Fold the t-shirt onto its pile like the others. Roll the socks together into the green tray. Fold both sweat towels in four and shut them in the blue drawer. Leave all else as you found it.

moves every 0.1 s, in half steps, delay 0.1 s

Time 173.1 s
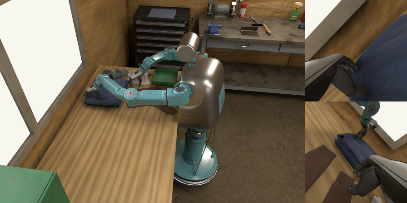C540 R467771623501600500401501490038t515521624i521573625m504573625e536733683 L390775589500600500599500484060t515490624i522416625m505416625e468730536

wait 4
Lm499500501
hold
L499500498
L499494496
L500486494i501500501
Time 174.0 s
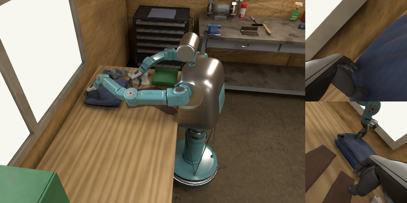C540 R467771623501600500401501490038t515521624i521573625m504573625e536733683 L390775589500600500599500484060t515490624i521416625m504416626e468730536

L504476493i501500500
L512468492m500500499
L526470497
L544476502
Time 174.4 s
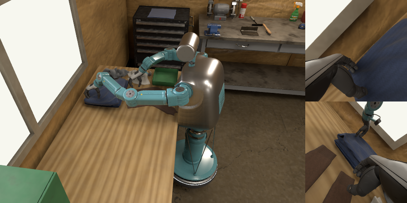C540 R467771623501600500401501490038t515521624i521573625m504573625e536733683 L392769587500600500599500484060t515490624i521416625m504416625e468729533

L571484507
L590486507
L598488509
L596492508e502504464
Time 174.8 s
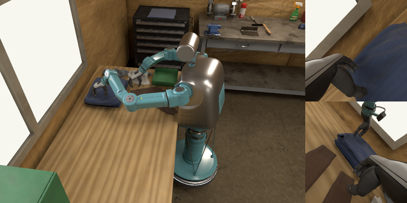C540 R467771623501600500401501490038t515521624i521573625m504573625e536733683 L407766588499600500599501484060t515490624i522416625m504416625e468731523

L581500506
L563506502
L547516503
L532520501
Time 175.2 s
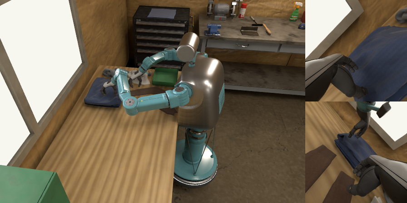C540 R467771623501600500401501490038t515521624i521573625m504573625e536734683 L423766589499600500599501484060t515490624i522416625m504416625e468732517

L518518499
L510512499
hold
hold
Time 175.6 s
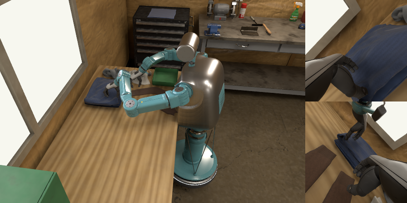C540 R467771623501600500401501490038t515521624i521573625m504573625e536734683 L427769589500600500599500484060t515490624i522416625m504416625e469734515

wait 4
L501500498
L501502496
L500506494
L500508492
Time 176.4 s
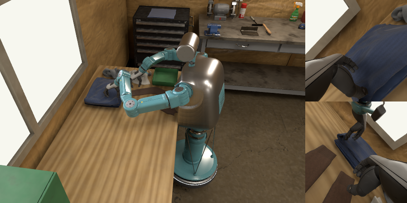C540 R467771623501600500401501490038t515521624i521573625m504573625e536734683 L427769589500600500599500484060t515490624i522416625m504416625e469735515

L500508492
L499508490
L501508489
L502508491
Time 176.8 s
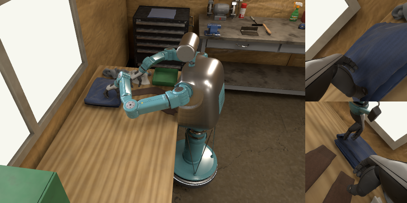C540 R467771623501600500401501490038t515521624i521573625m504573625e536734683 L427771587500600500599500484060t515490624i522416625m504416625e469735513

L500508492
L500510492
L500510492
L498508492
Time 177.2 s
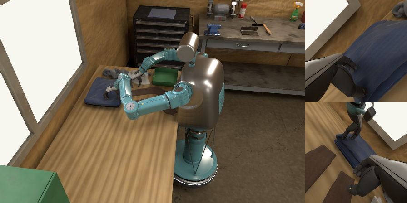C540 R467771623501600500401501490038t515521624i521573625m504573625e536734683 L427773585500600500599500484060t515490624i522416625m504416625e470736511

L498508492
L498510492
L500510494
L500512494
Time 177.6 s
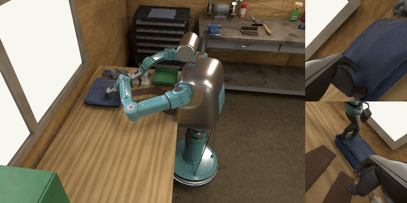C540 R467771623501600500401501490038t515521624i521573625m504573625e536734683 L426775584500600500599500484060t515490624i522416625m504416625e470737510

L500512492i499500500
L498514492
L500500500i499501500m500500501
L501498502
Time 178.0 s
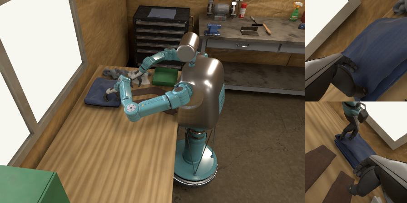C540 R467771623501600500401501490038t515521624i521573625m504573625e536733683 L426776583500600500599500484060t517490624i521415625m504416625e471738509

Lt498501500
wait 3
Lt499500500
Lm501500500
hold
L499496498
L499488496i500501501
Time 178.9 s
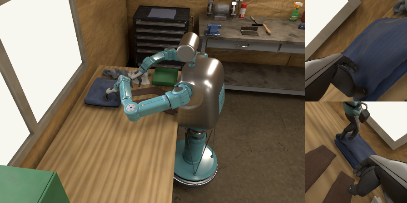C540 R467771623501600500401501490038t515521624i521573625m504573625e536734683 L427775583500600500599500484060t515491624i521416625m505416626e471737509

L500478494
L503468489m499500500
L511462480500502500500t501500500i500500499
L521462471500508500500
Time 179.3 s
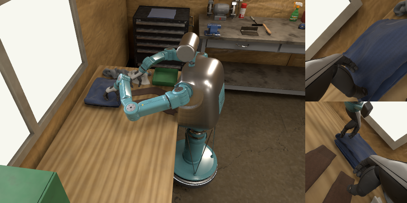C540 R467771623501600500401501490038t515521624i521573625m504573625e536734683 L427771582500600500599500484060t514491624i521417626m505416626e470736508

L534464461500520500500
L548468451500530500500
L559474445499536498500
L558480450499536498500
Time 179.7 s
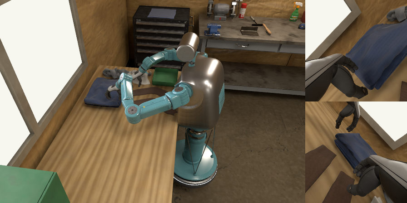C540 R467771623501600500401501490038t515521624i521573625m504573625e536734683 L434764574500600500596500471060t515491624i521416625m504416626e473733497

L545486462499528498500
L529494477499518498500
L514498490
L503500497
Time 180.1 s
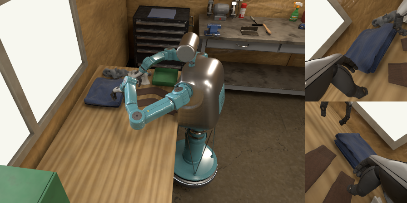C540 R467771623501600500401501490038t515521624i521573625m504573625e536734683 L443760566500600500588500453060t515491624i521416625m504416626e479730485

hold
hold
hold
B496497504
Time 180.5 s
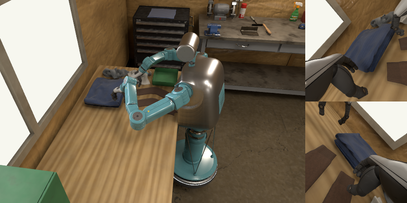C540 R467771623501600500401501490038t515521624i521573625m504573625e536734683 L444760566501600499588499452060t515491624i521416625m504416626e479730484

B487490514
B476481527
B466473539
B459467547
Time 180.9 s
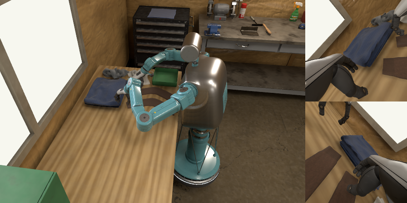C540 R473771618501600500401501484038t515521624i521573625m504573625e537734683 L453760560501600500590499457060t515491624i521416625m504416626e489730481

B455464551
B456465550
B461468545
B469475536
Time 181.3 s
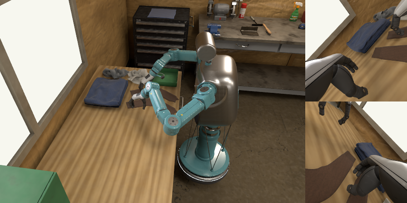C540 R491771607500600500405501470038t515521624i521573625m504573625e544733680 L480760546500600500596500471060t515491624i521416625m504416626e526730474

L496502500500500500500 B479484525
B491493511
hold
hold
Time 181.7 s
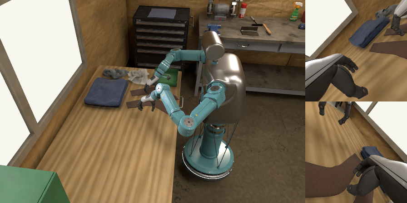C540 R498771603500600500407500464038t515521624i521573625m504573625e548734680 L491760542500600500597500477060t515491624i521416625m504416626e547730473

hold
hold
hold
hold
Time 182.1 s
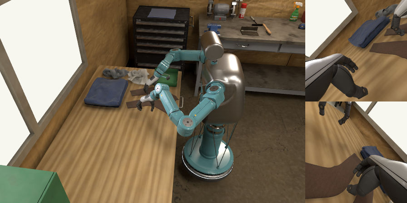C540 R498771603501600500407501464038t515521624i521573625m504573625e547734680 L490760542500600500597500477060t515491624i521416625m504416626e546730473

E496505
E482521
E468536
E466538
hold
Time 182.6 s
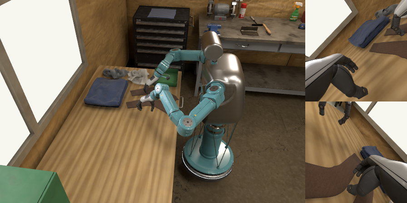C540 R498771604501600500407501464038t515521624i521573625m504573625e548734680 L490760542500600500597500477060t515491624i521416625m504416626e546730473

hold
hold
hold
hold
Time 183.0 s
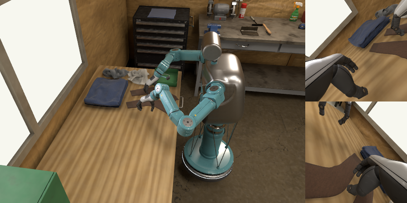C540 R498771604501600500407501464038t515521624i521573625m504573625e548734680 L490760542500600500597500477060t515491624i521416625m504416626e546730473

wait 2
R506500501500498500500 L497500509500504500500t500499500m500501500
R512500502500496500500 L491500518500510500500t500497500i500502501m500503500
R525500502500492500500 L483500535500518500500t500493500i500505500m500503499
R535500505500488500500t500501500 L477500550500524500500t500498500i500502500m500502500
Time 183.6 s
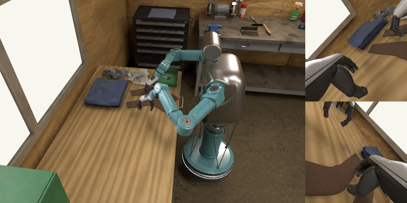C540 R499771604500600500407501462038t515521624i521573625m504573625e548734681 L489760544500600500596499472057t515489624i521417626m504417626e545731474

R545500505500486500500t501500500i500499500m500499500 L472502565500532500500t500496500i500503500m500502500
R550500506500484500500i499500500 L469504574500536502500t501485498i500509499m500506499
R549500504500484500500i500499500 L469506576500536502500t500497500i500504500m500504500
R547500505500484500500 L469506576502536500500t500492499i500506499m500504499
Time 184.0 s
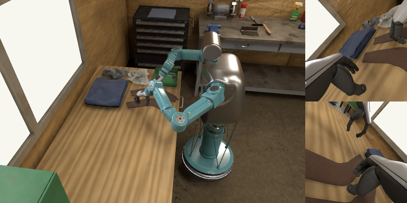C540 R509771605500600501412500452037t515521624i521573625m504573625e551735685 L483761558500600500587500451041t516479624i521425625m504422625e537733483

R545500503500484500500 L469506576502534500500t499503501i500500501m500501501
R543500503498484500500 L471506575500534502500t500497500i500502500m500501500
R541500502498486498500t500501500 L475508575500532502500t500490498i500507499m500504499
R538500500500486498500 L475508575500532502500t500501500i500501500m500501500
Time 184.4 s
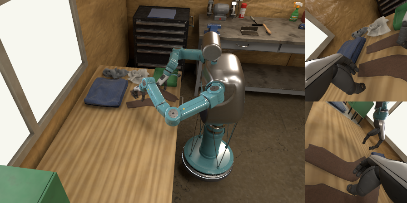C540 R518771606499600500418499443037t516521624i521572625m504572625e554735690 L477762574500600500572500430038t516478624i521427625m504424625e530734495

R535500501500486500500e508492513 L477510574500530500500m500502501
R535500501500486500500 L478512576500530500500t500506501m500501501
R535502501500486500500 L480516580500532500500e480494578
R534506499500486500500 L481520584502534502500e483492586
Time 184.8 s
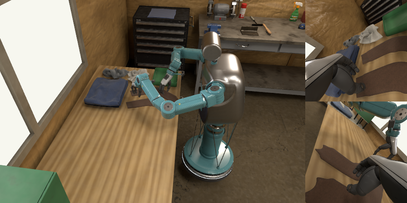C540 R526771606500600500424500435036t516522624i521572625m504572625e556735693 L472765590501600499554499416037t515479624i521428625m504427626e524734511

R534510499500486500500 L479522586502534502500m500501500
R532512499500488498500 L481526588500532502500t500499500
R528516498500488498500 L482530582500528502500i500501500
R524516498500490500500 L485532571500524502500
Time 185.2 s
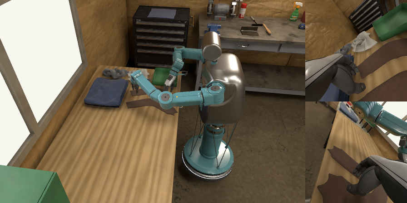C540 R533773605500600500431500428036t516522624i521572625m504572625e558736695 L468770608500600500533500405036t515479624i521427625m504428625e522733531

R518516497500492500500 L486534555500518500500
R514518498 L490534542500512500500
R508522499500498500500 L492532526
R504522499 L492530511
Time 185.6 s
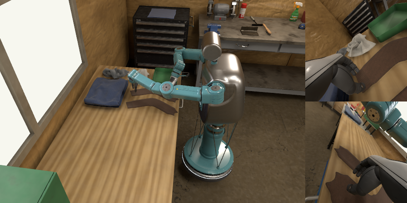C540 R536777605500600500434500425036t516522624i521572625m504572625e560738696 L466776620501600500521500402035t516478624i521428625m504428625e525729553

R500516500 L495522505
R500512500 L496512503
L498506500e500498500
R500502500 Le499502492
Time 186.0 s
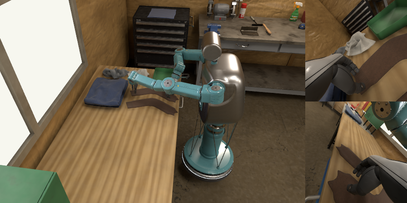C540 R537780605500600500435500424036t516522624i521572625m504572625e561741696 L465780621500600501521500402035t516478624i521428625m504428625e528727561

hold
L500498500500500500500
hold
R500502500 L500502500
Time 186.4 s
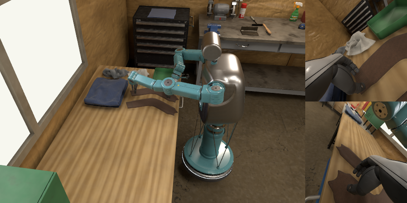C540 R537780605500600500435500424036t516522624i521572625m504572625e560741696 L465780621500600500521500402035t516478624i521428625m504428625e528727560

R500506502 L502506500
R500512502 L504512499
R500518502 L506520499
R502520502 L506520499
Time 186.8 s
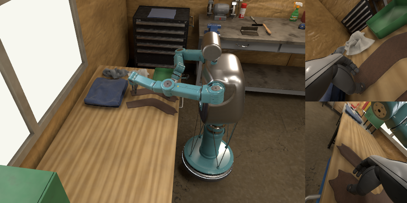C540 R537782605500600500435500424036t516522624i521572625m504572625e561741696 L465782621500600500521500402035t516478624i521428625m504428625e527728559

R502516502 L504514499
R500508502 L502508500
R500504500
hold
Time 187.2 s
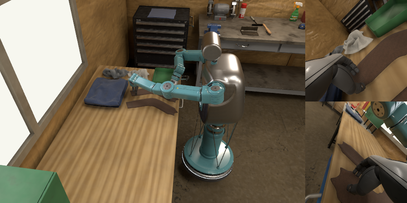C540 R537785606500600500434500424036t516522624i521572625m504572625e562743697 L466785620500600500521500402035t516478624i521428625m504428625e526731556

L500500500
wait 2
R500502500 L500504500
R500506500 L500506500
R500508500 L500508500
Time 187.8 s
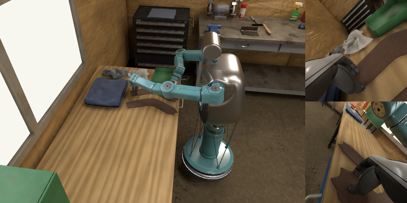C540 R537785605500600500435500424036t516522624i521572625m504572625e562744697 L466785620500600500521500402035t516478624i521428625m504428625e526731556

R500506500 L500506500
R500506500 L500506500
R500506500 L500506500
R500508502 L500508500
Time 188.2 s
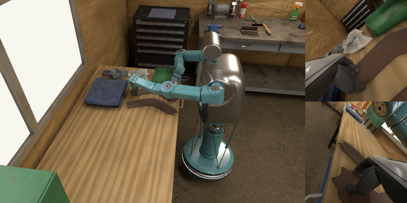C540 R537787605500600500435500424036t516522624i521572625m504572625e563744697 L466787621500600500521500402035t516478624i521428625m504428625e527732557

R500508502t499502500i500498500m500498500 L500510500t500498500i500502500m500502500
Rt500509499i500494499m500497499 Lt500492499i500505499m500503499
Rt501519496i499488497m500493498 L500508498t501483496i500510497m500506498
Rt502525493i499484496m500491498 Lt501479494i500514496m500507498
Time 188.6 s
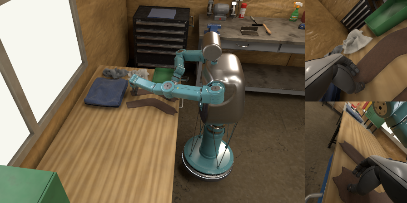C540 R537787606500600500435500424029t515525624i521568625m504570625e563745697 L466787621500600501521501402028t516474624i521431625m504430625e527732558

Lt501483495m500507499
Rt501508498i500494499m500495500 Lt501492498i500506499
Rt500498502i500499501m500499501 L500506498t500501501i500501501m500502501
R500504500t499496502i500501501 Lt499504502i500499501m500500501
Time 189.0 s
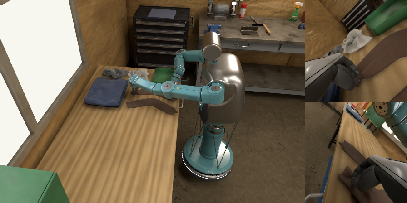C540 R537787606500600500435499424002t517543620i520558623m504562623e563745697 L466788621500600500521500402003t517458620i521442622m504438623e527732557

R500506500t499495502m500500501 Lt499506503i500498502
Rt499495502i501502501 L500508498t499506503m500499502
R500508500t499495502 Lt500505502i500497502
Rt499494502i501504501m500502501 Lt500504501i500496502m500498502
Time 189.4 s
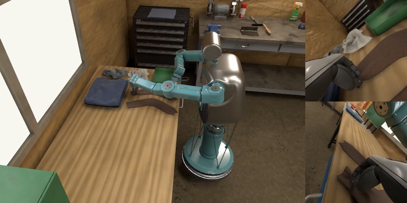C540 R537787605499600499435499424005t516539622i521558623m504561624e563745697 L466787621500600501521501402009t516464623i521442623m504438624e527732558

R500508502t499490503i500506502m500504502 Lt500506501i500493502m500496501
R500506502t499488503i500508502m500505502 Lt499508501i501492501m500495501
Rt499488503i500508502m500505502 L500508500i501491501
Rt500488502i500507501m500505501 Lt500507501i501491502m500495502
Rt500489502i500505501 Lt500506501i500493502
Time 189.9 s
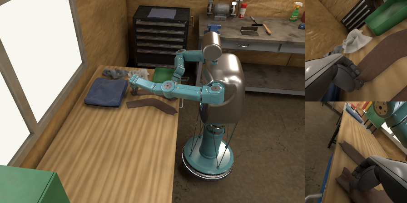C540 R537787605499600499435499424016t515534623i521564625m504564625e563745697 L466787621500600501521501402018t515470624i521438624m504436624e527731558

R500508502t500489501m500504500 Lt500505501i500493502m500496502
Rt500495501i500499500m499500500 Lt500500501i500498501m500499501
R500506502t500499500i500499500 L500508498t500492499i500501500m500501500
Rt501508499i500495499m500497500 Lt501485496i500506498m500503499
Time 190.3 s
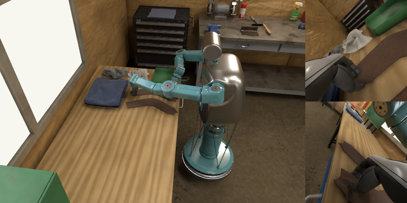C540 R537787605499600500435499424025t515528624i521567625m504568625e563745697 L466787621500600501521501402025t515475625i521435625m504434625e527731558

Rt501517496i500490497m501495498 Lt501482495i500509498m500505499
Rt502525492i499485495m501492497 Lt501486496i500509498m500505499
Rt503527489i499483494m500491497 Lt502485494i499510497m500506498
R498504500t502516493i500489496 Lt501490496m500504499
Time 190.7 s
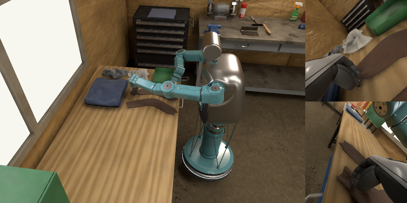C540 R537787606500600500434500424003t516542621i521558623m504562623e563745697 L466787621500600501521501402002t516458621i521442623m504439624e527732558

Rt502511496i500492498m500497500 Lt500495499i500504499m500502500
R500506500t501506498i500494499m500499501 L500508500t500499500i500502500m500500501
Rt500503500i500497500m500500501 Lt500501501i500501500
Rt500501500i500498500 Lt500503501i500500501m500499501
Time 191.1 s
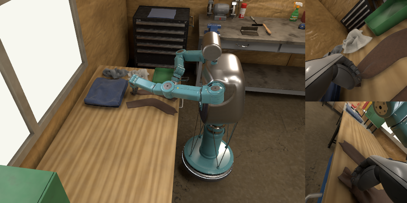C540 R537787605499600499435499424000t516543621i521558624m504559623e563745697 L466787621500600500521500402001t516457621i521442623m504441623e527732558

Rt500499501i500499500 Lt500503501i500499501
Rt500498501i500500501 Lt500503501i500498501
Rt499497501i500501501m500501501 Lt500504501i500497501m500498501
Rt499492502i500502501 Lt499505502m500499502
Rt499492502i500503501m500501501 Lt500499500i500499501m500499501
R500506502t499491502i500504501m500501501 Lt501493498i500502499m500501500
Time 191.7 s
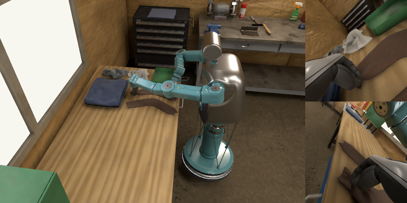C540 R537787605499600499434499424004t516540623i521557624m504559624e563745697 L466787621500600501521501402006t515463623i521443624m504442624e527731558

Rt499491502 Lt501488496i500505498m500502499
Rt500496502i500501501m500499501 Lt501489496i500506498m500503499
Rt501505499i500496499m500498500 Lt502483493i500511496m500505498
Rt502516494i500489496m500495497 Lt502480491i499513495m500505498
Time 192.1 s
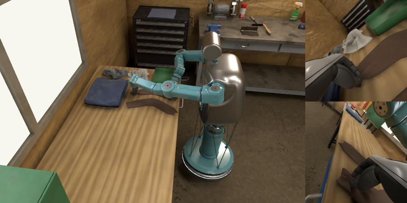C540 R537787605499600499435499424008t515536624i521559625m504559625e563745697 L466787621500600501521501402000t516459622i521444624m504443623e527732558

Rt503523491i499485494m500493497
Rt502521491i499487495m500493497 Lt502477489i499515494m500505498
Rt504527487i499482492m501492497 Lt504473486i500518492m500507497
Rt504529484i499480490m501491496 Lt504471484i500520491m501507497
